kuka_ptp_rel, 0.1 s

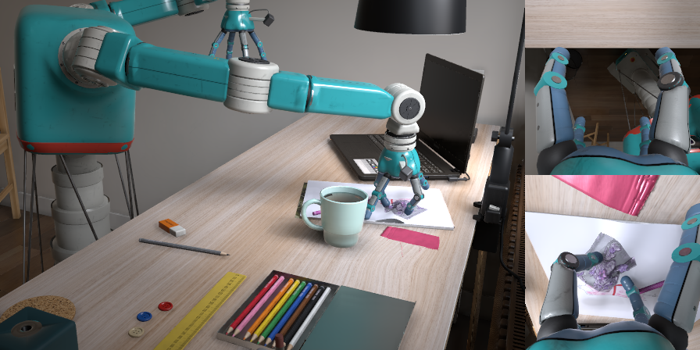R joints 71 59 -66 36 -88 79 61, 595 -544 20, 8 2 -100, -34 94 -1, 39, tips 0 -26 123, 96 0 109, 0 26 124, -96 0 108. L joints 108 21 -62 80 -78 103 -5, 418 -37 246, 0 0 -100, 0 -100 0, 126, tips 0 73 123, 73 0 123, 0 -73 123, -73 0 123. Torso joints 313. Camera -43 -1451 464, 33 88 -34, 94 -35 2

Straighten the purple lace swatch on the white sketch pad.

R: PTP_REL {A1 0.34, A2 0.57, A3 0.00, A4 0.87, A5 -0.02, A6 0.47, A7 0.48}
R: GRIP(35.5)
L: PTP_REL {A1 -0.02, A2 0.08, A3 0.03, A4 0.16, A5 0.02, A6 -0.01, A7 0.08}
